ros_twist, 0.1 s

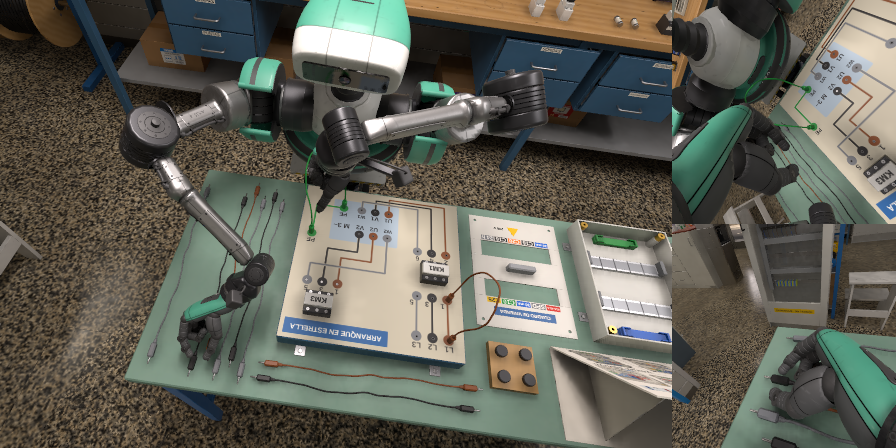R 630 -226 41, 70 -1 -71, -2 -100 0, 9, tips 15 30 124, 16 64 125, 7 43 74, -10 40 66, -21 39 59. L 377 -12 281, 25 -28 -92, 94 -14 30, 9, tips 15 -29 124, 16 -64 125, 7 -43 75, -10 -41 66, -21 -39 59. Base. Camera 817 21 875, -55 0 -83, -12 99 7

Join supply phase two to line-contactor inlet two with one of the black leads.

right_twist: {linear: {x: 0.000, y: 0.000, z: 0.000}, angular: {x: 0.00, y: 0.00, z: 0.00}}
right_gripper: {position: 0.009}
right_thumb: {thumb_x: 0.000, thumb_y: 0.000, thumb_z: 0.000}
right_index: {index_x: 0.000, index_y: 0.000, index_z: 0.000}
right_middle: {middle_x: 0.000, middle_y: 0.000, middle_z: 0.000}
right_ring: {ring_x: 0.000, ring_y: 0.000, ring_z: 0.000}
right_little: {little_x: 0.000, little_y: 0.000, little_z: 0.000}
left_twist: {linear: {x: -0.108, y: -0.158, z: -0.051}, angular: {x: 0.12, y: 0.61, z: 1.37}}
left_gripper: {position: 0.009}
left_thumb: {thumb_x: 0.000, thumb_y: 0.000, thumb_z: 0.000}
left_index: {index_x: 0.000, index_y: 0.000, index_z: 0.000}
left_middle: {middle_x: 0.000, middle_y: 0.000, middle_z: 0.000}
left_ring: {ring_x: 0.000, ring_y: 0.000, ring_z: 0.000}
left_little: {little_x: 0.000, little_y: 0.000, little_z: 0.000}
cmd_vel: {linear: {x: 0.000, y: 0.000}, angular: {z: 0.00}}
